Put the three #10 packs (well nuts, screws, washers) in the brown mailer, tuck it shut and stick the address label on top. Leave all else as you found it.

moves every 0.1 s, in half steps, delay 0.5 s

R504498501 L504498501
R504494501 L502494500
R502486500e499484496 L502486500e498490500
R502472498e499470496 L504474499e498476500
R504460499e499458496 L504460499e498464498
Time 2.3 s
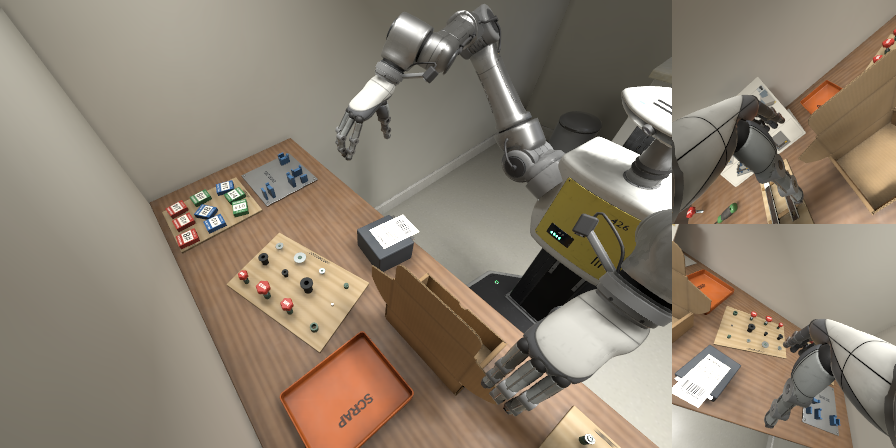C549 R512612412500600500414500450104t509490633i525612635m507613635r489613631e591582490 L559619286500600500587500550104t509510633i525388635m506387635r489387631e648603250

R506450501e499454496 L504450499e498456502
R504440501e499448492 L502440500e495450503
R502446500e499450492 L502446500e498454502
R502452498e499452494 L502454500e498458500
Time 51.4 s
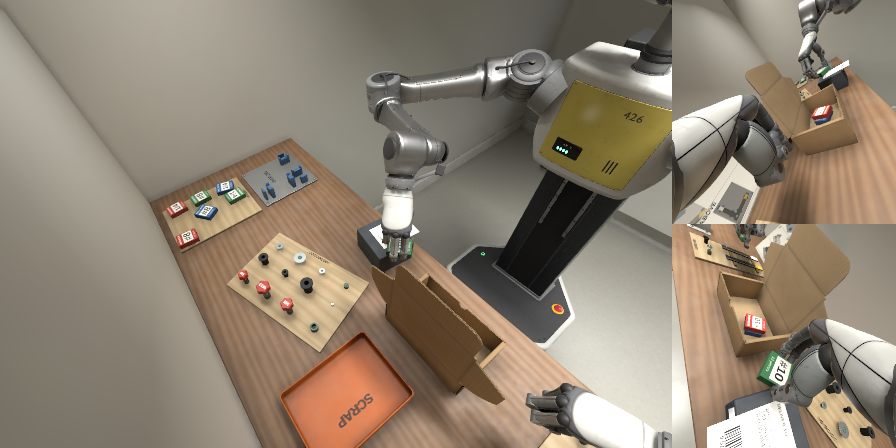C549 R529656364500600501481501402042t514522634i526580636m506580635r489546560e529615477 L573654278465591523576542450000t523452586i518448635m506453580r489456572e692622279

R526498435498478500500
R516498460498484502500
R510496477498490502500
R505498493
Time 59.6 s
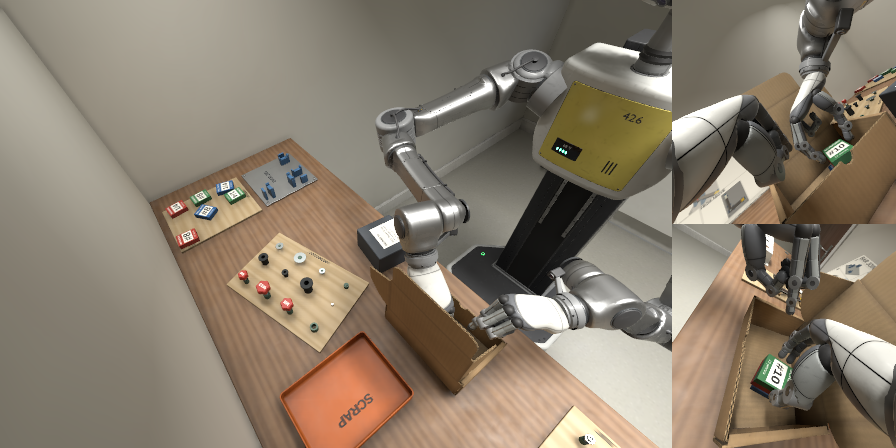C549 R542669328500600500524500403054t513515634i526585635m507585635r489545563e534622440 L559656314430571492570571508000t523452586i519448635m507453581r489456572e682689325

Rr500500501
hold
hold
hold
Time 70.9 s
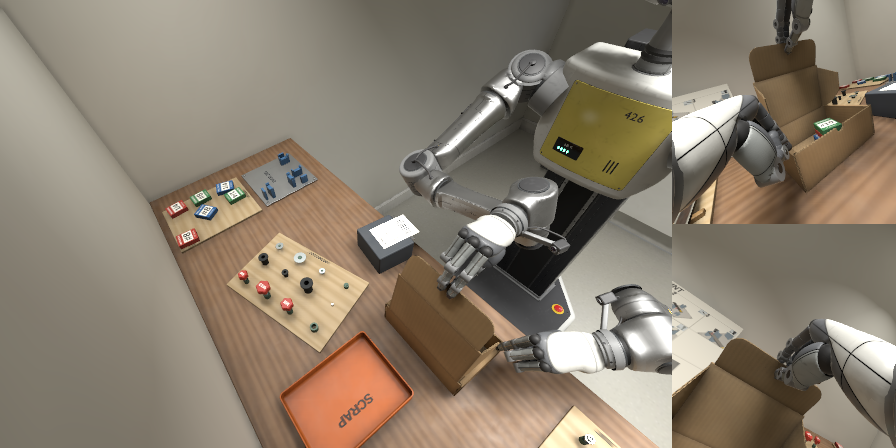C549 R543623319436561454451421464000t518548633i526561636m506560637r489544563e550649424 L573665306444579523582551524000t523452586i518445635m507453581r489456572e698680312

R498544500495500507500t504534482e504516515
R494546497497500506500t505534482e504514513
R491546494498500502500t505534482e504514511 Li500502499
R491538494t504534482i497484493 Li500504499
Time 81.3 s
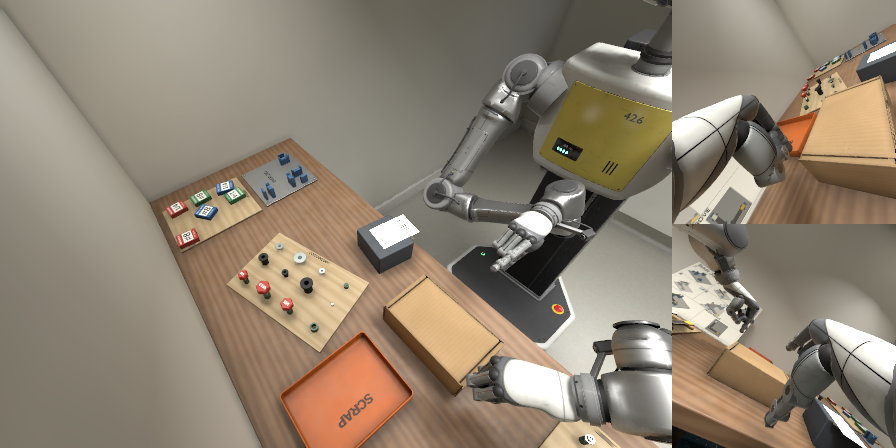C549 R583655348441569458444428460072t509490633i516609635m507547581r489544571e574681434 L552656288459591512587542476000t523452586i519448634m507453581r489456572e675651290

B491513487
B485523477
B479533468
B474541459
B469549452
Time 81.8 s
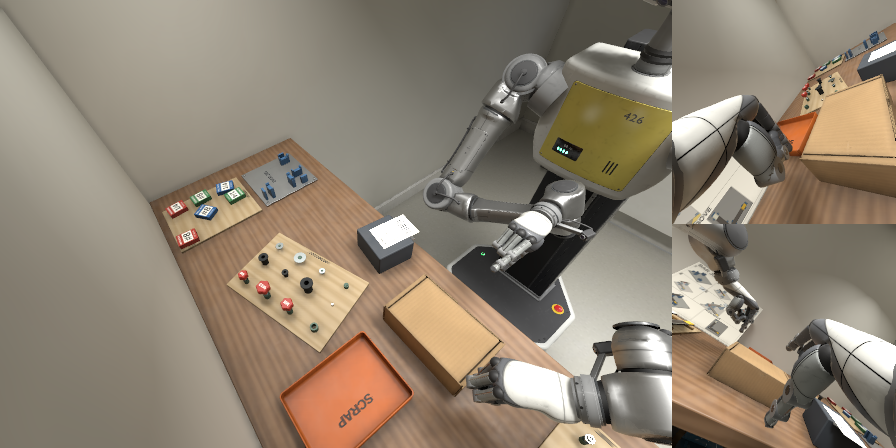C549 R583655348441569458444428460072t509490633i516609635m507547581r489544571e574681434 L552656288459591512587542476000t523452586i519448634m507453581r489456572e675651290

B466554447
R502498500 B464558443
B463560441
B464559443
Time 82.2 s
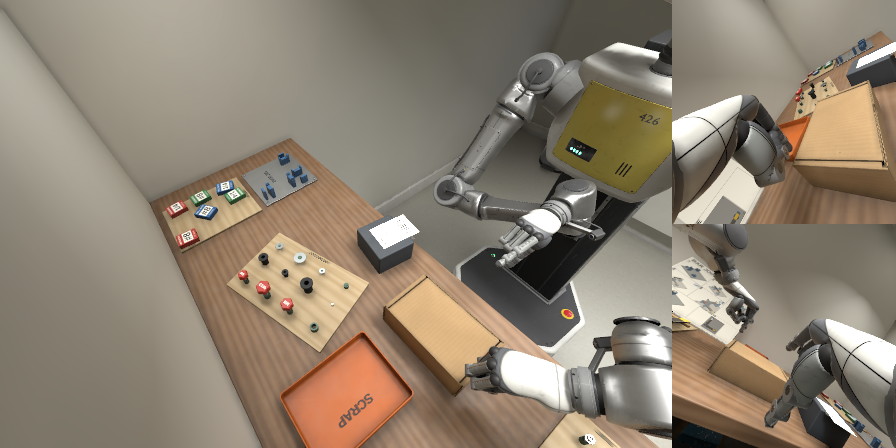C549 R588655350438569462441428464072t509490633i516609635m507547581r489544571e584681436 L554656293460591514585542469000t523452586i519448634m507453581r489456572e676651287

B465556445
B468551449
B472545456
B477538463
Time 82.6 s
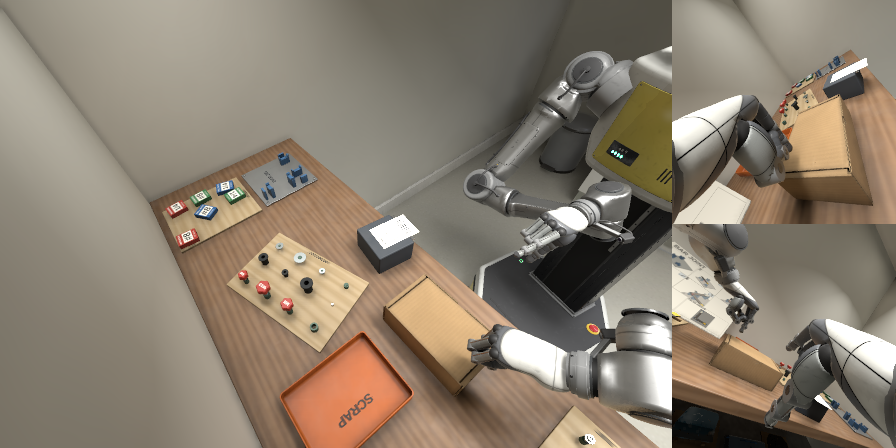C549 R601655354433569472436428474072t509490633i516609635m507547581r489544571e609681440 L558656303463591521579542457000t523452586i519448634m507453581r489456572e678651279

B482528472
B488518482
hold
hold
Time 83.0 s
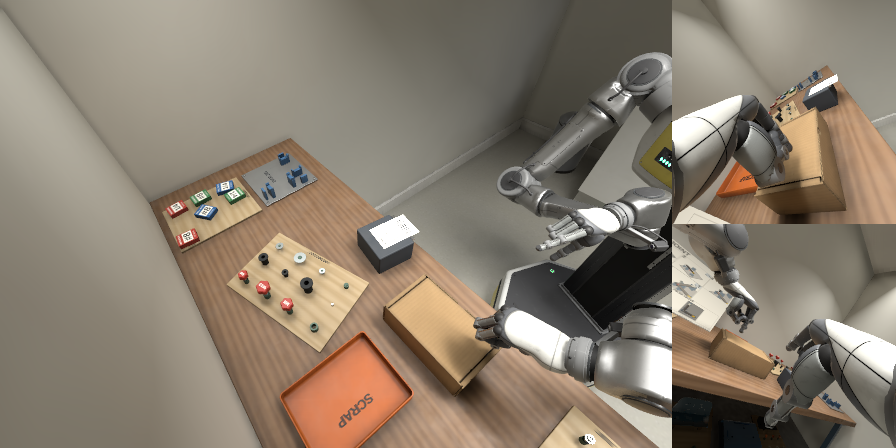C549 R614655356430569483433428484072t509490633i516609635m507547581r489544571e635681440 L564656312466591526572543445000t523452586i519448634m507453581r489456572e678651270

hold
hold
R506498499500500500500
hold
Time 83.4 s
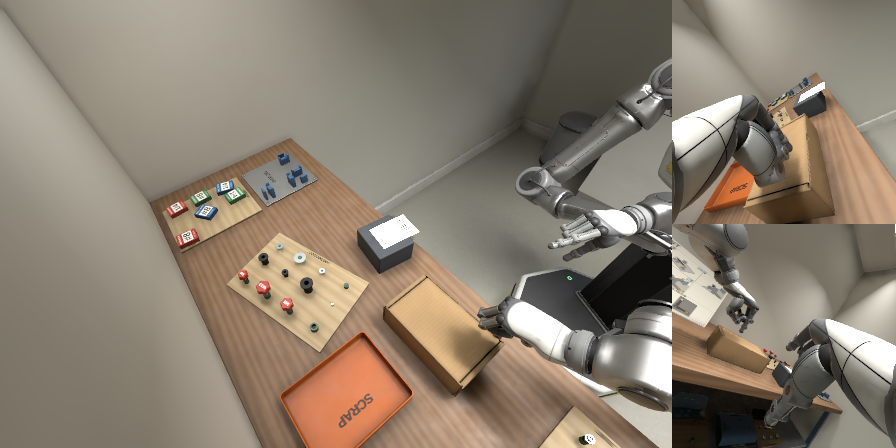C549 R620655356429569488432428488072t509490633i516609635m507547581r489544571e649681438 L567656316468591528568543440000t523452586i519448634m507453581r489456572e677651265

R502498502
hold
hold
hold
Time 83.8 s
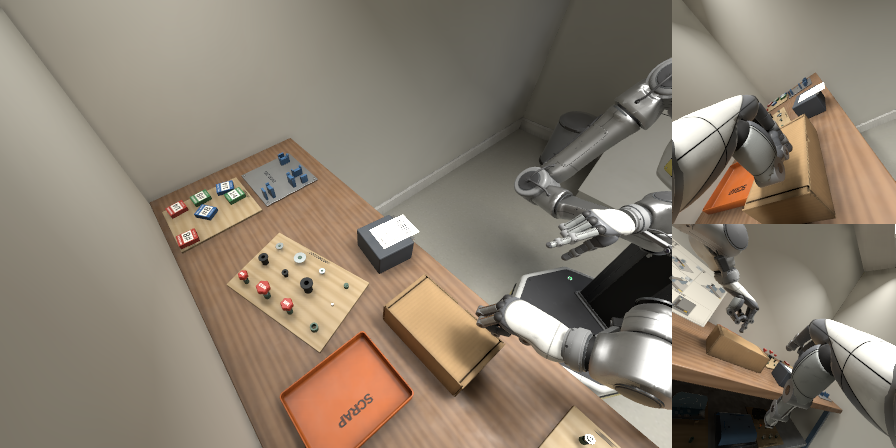C549 R619655357429569488432428488072t509490633i516609635m507547581r489544571e650681438 L566656316468591528568542440000t523452586i519448634m507453581r489456572e678651265

hold
R480498521497496504500t501505500i500498500e498502538
R457500540496494510500t502509501i500494500e507512572
R443502554496492512500t502511501i500492500e503506594
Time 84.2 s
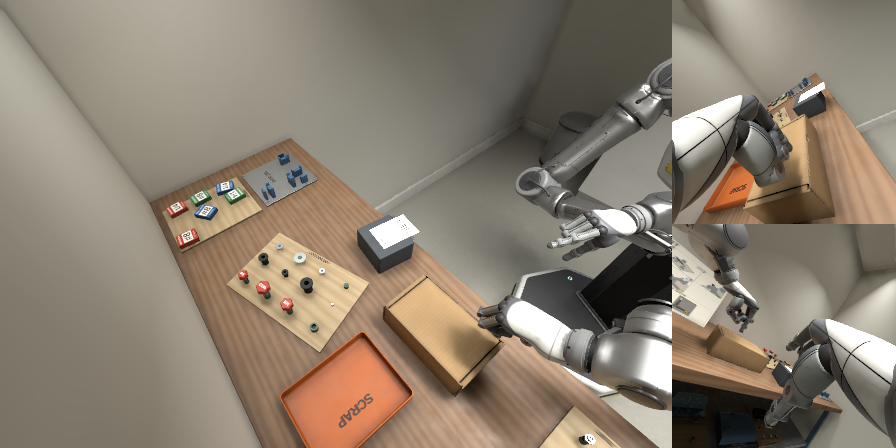C549 R620655356429569488432428488072t509490633i516609635m507547581r489544571e650681438 L566656316468591528568542440000t523452586i519448634m507453581r489456572e678651265

R443502554496490512500t502511500i500493499
R443500552496490514500t502511500i500493499
R441500551494490513500t502510500i500492500
R441500551494490513500t502510500i500490500e491468598
R443500552496490512500t502510500i500489500e491462594
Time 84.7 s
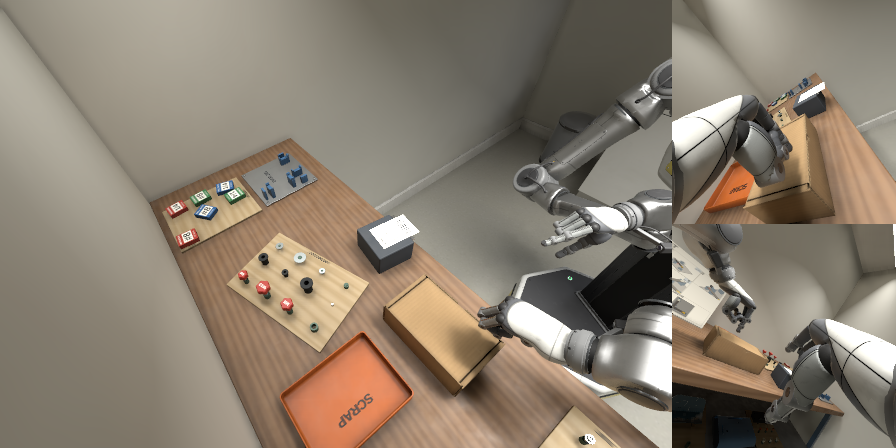C549 R615655360427567486434426488065t510495634i516605636m507547581r489544571e650682444 L566656316468591528568543440000t523452586i519448634m507453581r489456572e678651265

R443502552496490512500t502510500i500489500e496462590
R443502552494492511500t502509500i500489500e501462583
R441500551494492513500t501507500i500489500
R441500551496490514500t501507500i500495500
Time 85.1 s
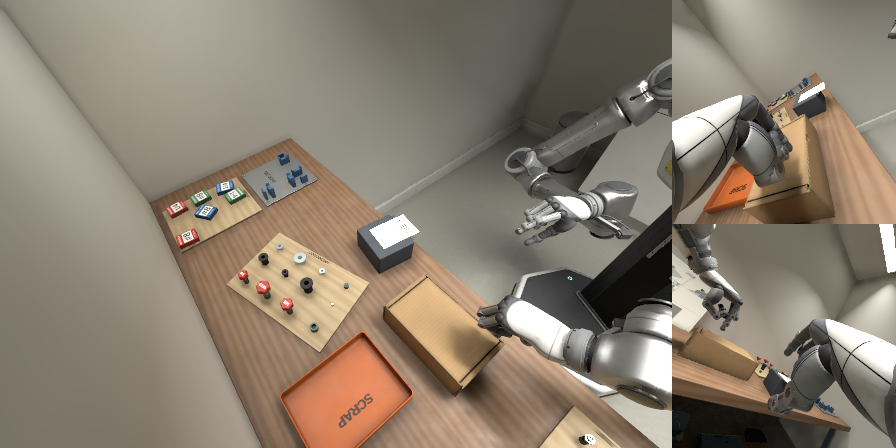C549 R603655370423560479441420486046t512509634i516595635m507547581r489544571e649679464 L566656316468591528568542440000t523452586i519448634m507453581r489456572e678651265

R443500550496490512500t501506500i500495500
R443500550496490512500t500501499i500495499e507464556
R443502550494490511500t501511497i502483496m500500497r500500498e506464550
R441502551494490513500t500501500i499498500m500501500r500500501e505468543
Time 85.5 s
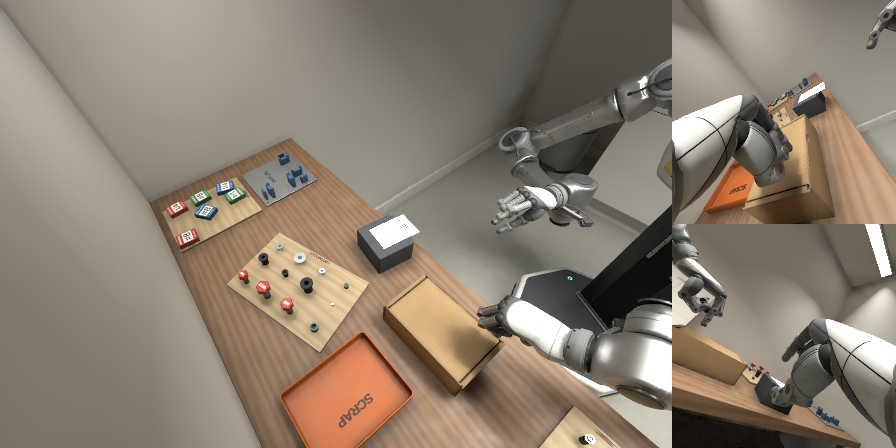C549 R589656381420553472450415485025t514522634i517579636m507547580r489544571e649670487 L566656316468591528568542440000t523452586i519448634m507453581r489456572e678651265

R440504547496490512500t500503500i500498500r500500501e503474531
R439508543496492512500t500513497i501489497m500500498r500500498e499478520
R438518531496494510500t499498501i499504501m500500501r499500500e489484502
R439528517497494508500r500500501
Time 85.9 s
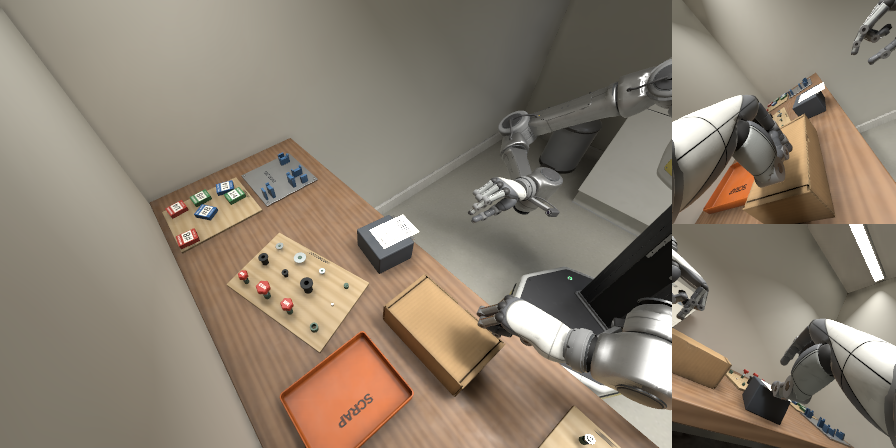C549 R577656391418545465458411483016t515528633i517572635m507547580r489544571e651663499 L566656316468591528568542440000t523452586i519448634m507453581r489456572e678651265

R447534500m500500502r500500502
R459534489
R476526488i500501500
R485514494500500500500
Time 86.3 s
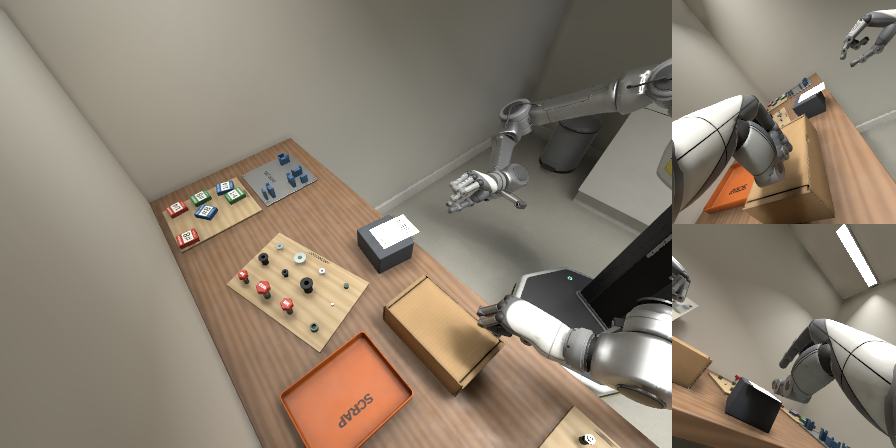C549 R566657399417538459466407484006t516534633i517564634m507547579r489544571e651659503 L566656316468591528568542440000t523452586i519448634m507453581r489456572e678651265

R494504497
hold
hold
hold
